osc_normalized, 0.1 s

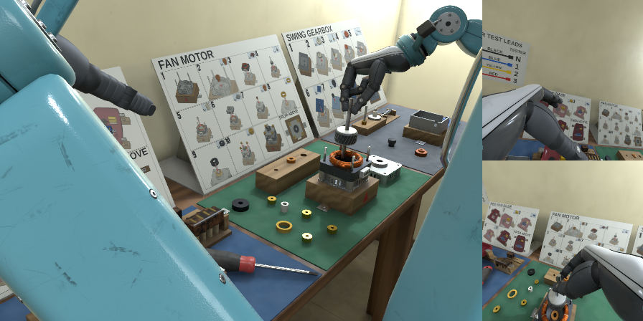R 432 -230 200, -2 57 -82, 100 5 0, 0, tips 15 38 125, 16 56 125, 6 45 63. L 357 351 373, 32 -80 -50, -95 -30 -13, 96, tips 15 12 123, 21 -106 124, 4 -106 125. Base. Camera 6 528 484, 62 -65 -43, -72 -69 2

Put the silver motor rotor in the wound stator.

[-0.004, 0.001, -0.034, 0.000, 0.000, 0.000, 1.00, 0.000, 0.000, 0.000, 0.000, 0.000, 0.000, 0.000, 0.000, 0.000, 0.000, 0.000, 0.000, 0.000, 0.000, 0.000, -1.00, 0.000, 0.000, 0.000, 0.000, 0.000, 0.000, 0.000, 0.000, 0.000, 0.000, 0.000, 0.000]
